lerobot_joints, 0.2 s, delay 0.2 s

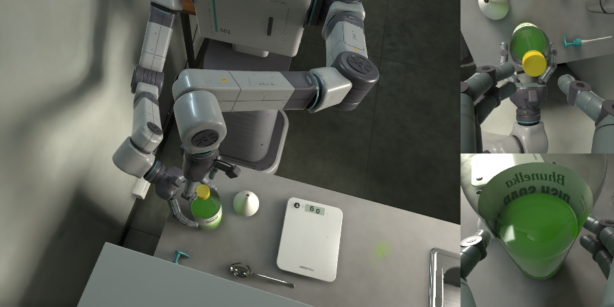R joints 48 9 -26 92 66 -79 53, 668 25 107, 18 83 -53, 98 -21 0, 98, tips 0 -60 145, 12 55 147, -12 55 147. L joints 111 12 -78 68 93 -103 -134, 669 37 299, 12 -4 -99, 97 -20 13, 45, tips 0 31 145, 12 -32 146, -12 -30 146. Torso joints 258. Camera 895 168 1007, -41 -11 -91, -28 96 1
{"right_j1.pos": 48.2, "right_j2.pos": 8.6, "right_j3.pos": -26.0, "right_j4.pos": 91.5, "right_j5.pos": 66.5, "right_j6.pos": -79.2, "right_j7.pos": 52.9, "right_grip.pos": 77, "right_thumb_x.pos": 0.0, "right_thumb_y.pos": -59.6, "right_thumb_z.pos": 145.4, "right_index_x.pos": 11.5, "right_index_y.pos": 55.0, "right_index_z.pos": 146.9, "right_middle_x.pos": -11.5, "right_middle_y.pos": 55.4, "right_middle_z.pos": 146.7, "left_j1.pos": 111.4, "left_j2.pos": 11.8, "left_j3.pos": -78.3, "left_j4.pos": 68.2, "left_j5.pos": 93.4, "left_j6.pos": -103.3, "left_j7.pos": -133.6, "left_grip.pos": 36, "left_thumb_x.pos": 0.0, "left_thumb_y.pos": 31.4, "left_thumb_z.pos": 145.4, "left_index_x.pos": 11.5, "left_index_y.pos": -31.7, "left_index_z.pos": 146.5, "left_middle_x.pos": -11.5, "left_middle_y.pos": -30.3, "left_middle_z.pos": 146.4, "t1.pos": 257.7}

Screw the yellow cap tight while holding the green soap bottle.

{"right_j1.pos": 48.0, "right_j2.pos": 12.5, "right_j3.pos": -22.0, "right_j4.pos": 96.0, "right_j5.pos": 70.3, "right_j6.pos": -83.7, "right_j7.pos": 53.9, "right_grip.pos": 100, "right_thumb_x.pos": 0.0, "right_thumb_y.pos": -72.7, "right_thumb_z.pos": 145.9, "right_index_x.pos": 11.5, "right_index_y.pos": 70.5, "right_index_z.pos": 146.9, "right_middle_x.pos": -11.5, "right_middle_y.pos": 71.0, "right_middle_z.pos": 146.7, "left_j1.pos": 109.2, "left_j2.pos": 28.9, "left_j3.pos": -75.9, "left_j4.pos": 99.7, "left_j5.pos": 82.9, "left_j6.pos": -90.9, "left_j7.pos": -120.5, "left_grip.pos": 59, "left_thumb_x.pos": 0.0, "left_thumb_y.pos": 46.6, "left_thumb_z.pos": 145.4, "left_index_x.pos": 11.5, "left_index_y.pos": -46.3, "left_index_z.pos": 146.5, "left_middle_x.pos": -11.5, "left_middle_y.pos": -45.7, "left_middle_z.pos": 146.3, "t1.pos": 258.4}
